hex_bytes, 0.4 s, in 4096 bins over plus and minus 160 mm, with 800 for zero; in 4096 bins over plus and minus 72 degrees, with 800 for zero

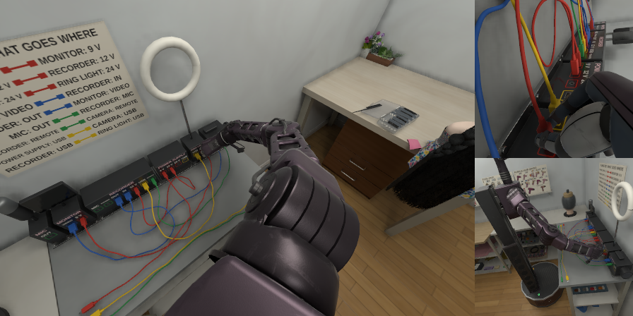R -143 640 529, -44 78 44, -74 -4 -67, 0, tips 15 32 104, 14 50 106, 6 38 53, -9 36 47, -18 35 43. Base. Head -59 52. Camera 698, 0 79 61, 100 0 0

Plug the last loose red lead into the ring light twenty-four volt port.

7EB7FB80E800800800FFF800800800800800800800800800800800800800800800800800800800800
